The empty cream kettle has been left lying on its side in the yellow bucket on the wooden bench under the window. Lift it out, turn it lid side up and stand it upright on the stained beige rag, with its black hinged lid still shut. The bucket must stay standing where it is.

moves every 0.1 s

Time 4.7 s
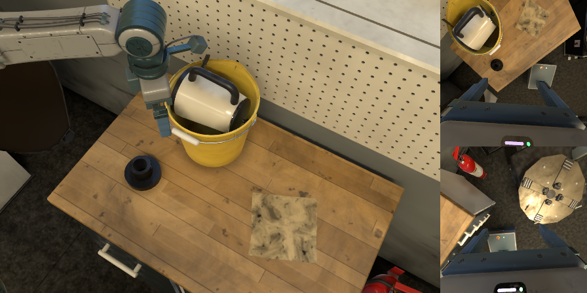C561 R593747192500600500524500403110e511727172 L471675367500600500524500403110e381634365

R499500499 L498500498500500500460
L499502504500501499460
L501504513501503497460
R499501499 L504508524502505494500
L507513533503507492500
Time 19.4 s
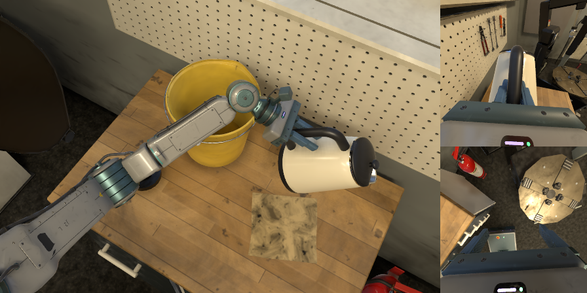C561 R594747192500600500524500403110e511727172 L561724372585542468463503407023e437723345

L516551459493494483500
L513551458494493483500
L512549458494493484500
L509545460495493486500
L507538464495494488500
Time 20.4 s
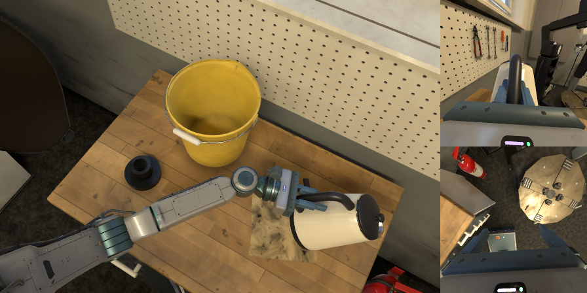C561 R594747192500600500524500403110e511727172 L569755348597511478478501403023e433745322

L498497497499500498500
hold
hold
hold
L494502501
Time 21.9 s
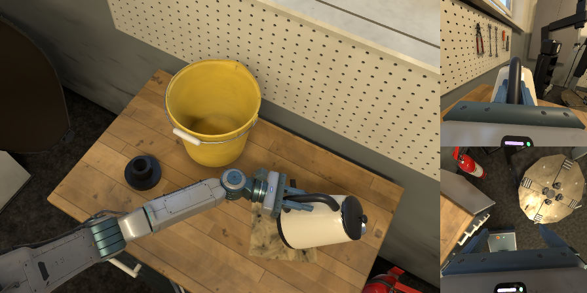C561 R593747192500600500524500403110e511727172 L562763351597507478478501403023e429746323

L477522506500500504500
L470528507501500508500
L465532507502500511500
L462534507503500513500
L463537506503500514500
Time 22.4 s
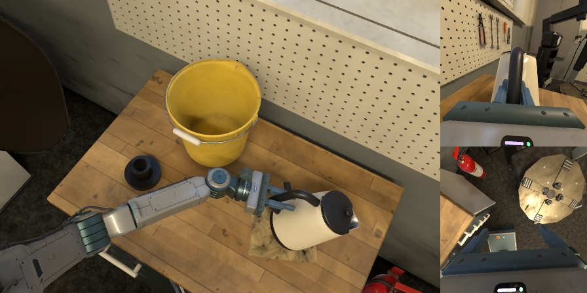C561 R593747192500600500524500403110e511727172 L550771354596515478478500403022e418747325

L464539507503500515500
L466540507503500515500
L468540506503500513500
L471539505503500511500
L475536504502500508500
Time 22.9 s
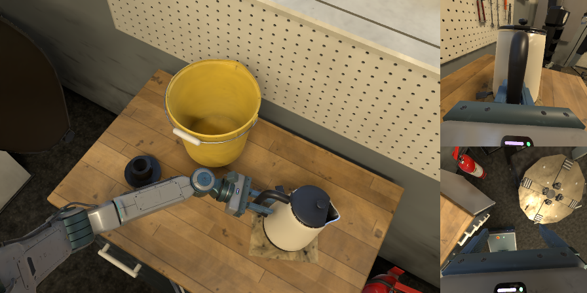C561 R593747192500600500524500403110e511727172 L537786357593531479478500403022e409746327

L480531503502500506500
L485524502
L490518501501500503500
L494511500500500503500
hold
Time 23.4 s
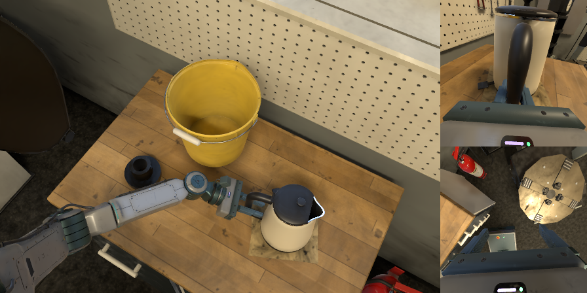C561 R593747192500600500524500403110e511727172 L532795359591536479478500403023e407747326

hold
hold
hold
hold
L499500500
hold
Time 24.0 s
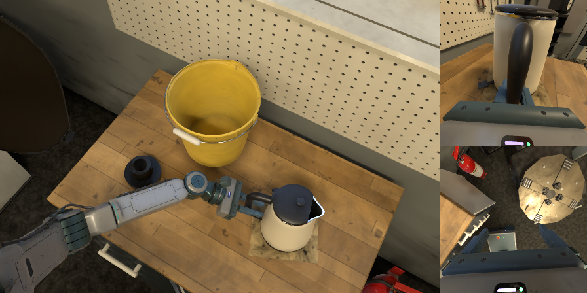C561 R593747192500600500524500403110e511727172 L532795359591537479478500403023e407747327

hold
hold
L499500499500500501500
hold
hold
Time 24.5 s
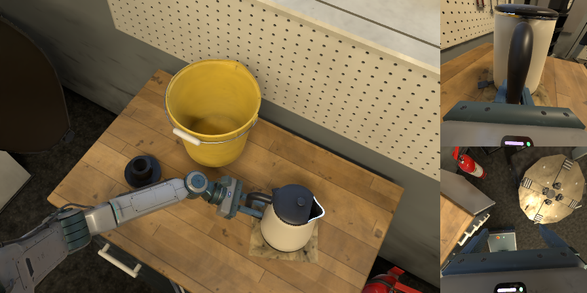C561 R593747192500600500524500403110e511727172 L532795359590537479477500403023e407747327

hold
L499500499500500501500
hold
hold
hold
L499500499500500500521
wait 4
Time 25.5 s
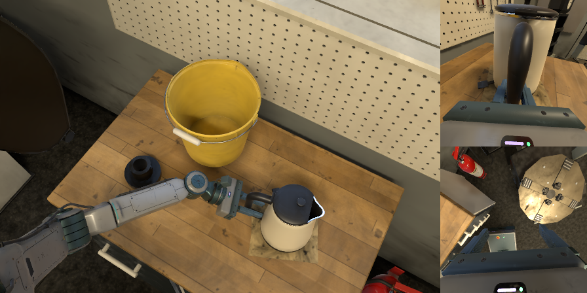C561 R593747192500600500524500403110e511727172 L532795359590537479477500403038e407747327

hold
L499500499500500500540
L493499501500500499540
L484498502500500499528
L473492505
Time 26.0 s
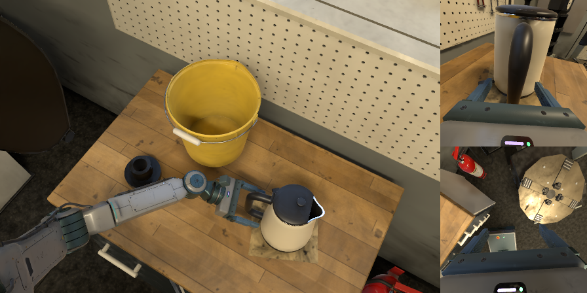C561 R593747192500600500524500403110e511727172 L530795359591537479478500403093e405746327

L463486507
L458480508
L456479508
L459480508
L464482507
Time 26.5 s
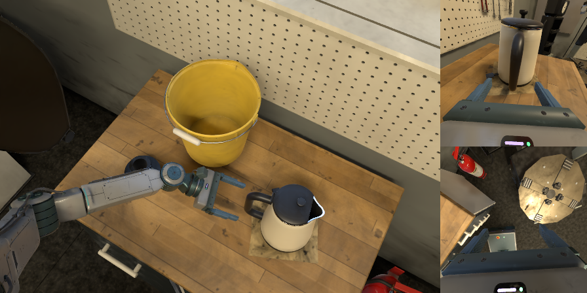C561 R593747192500600500524500403110e511727172 L514788363591537479478500403093e388738335

L471486505
L477489504
L485493502
hold
hold
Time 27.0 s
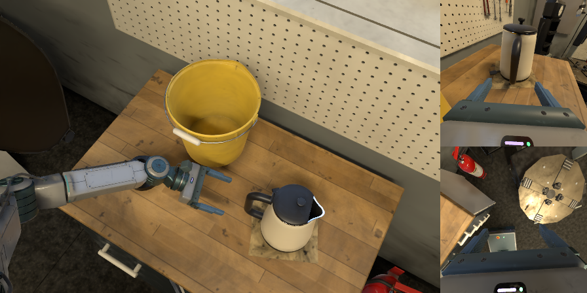C561 R593747192500600500524500403110e512726172 L505783365591537479478500403093e379731340

hold
hold
hold
hold
L499501500
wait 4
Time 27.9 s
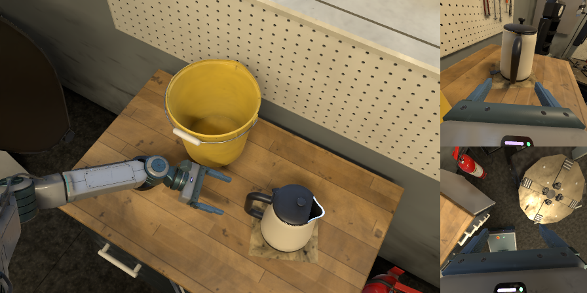C561 R593747192500600500524500403110e511727172 L505784365591537479477500403093e379731340

hold
hold
hold
hold
hold
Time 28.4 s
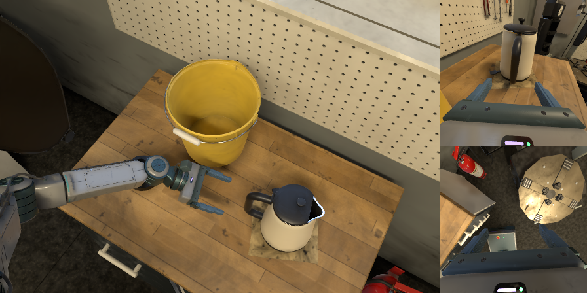C561 R593747192500600500524500403110e511727172 L505784365591537479477500403093e379731340

done
